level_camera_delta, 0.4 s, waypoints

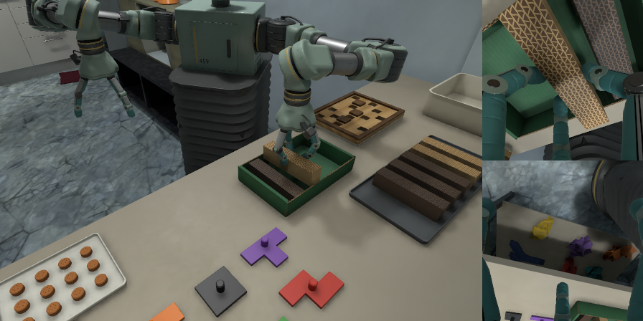R -370 393 760, 0 100 0, 87 0 49, 142, tips 0 -82 146, 71 41 146, -71 41 147. L 130 464 619, 3 100 -4, -76 0 -65, 40, tips 0 31 146, 21 -15 145, -21 -15 145. Base. Camera 1364, 0 61 79, 100 1 0

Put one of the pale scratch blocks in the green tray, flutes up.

R500500500t500500500i500500500m500500500 L506536493505500504485t500490497i495506498m505506498 B500500500
